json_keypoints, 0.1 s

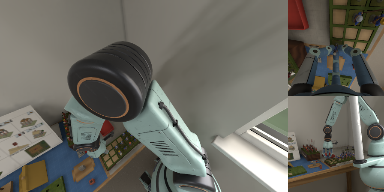R 323 239 60, 13 1 -99, -88 46 -11, 7, tips 0 -11 147, 9 5 147, -11 6 146. Base. Head -41 46. Camera 34 157 698, 53 -45 -72, -65 -76 0
{"arm": {"points": [307.5, 238.1, 179.0, 335.2, 232.7, 61.6, 311.3, 245.1, 58.5], "thumb": [0.0, -11.4, 146.5], "index": [9.4, 5.2, 146.8], "middle": [-10.8, 6.3, 146.1]}, "base": [0.0, 0.0, 0.000], "head": [-0.713, 0.801]}

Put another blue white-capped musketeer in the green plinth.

{"arm": {"points": [307.3, 239.7, 174.6, 331.9, 235.8, 56.8, 314.3, 244.9, 54.5], "thumb": [0.0, -3.7, 143.5], "index": [2.5, -2.5, 141.8], "middle": [-7.6, 4.1, 144.6]}, "base": [-0.1, 0.2, 0.000]}
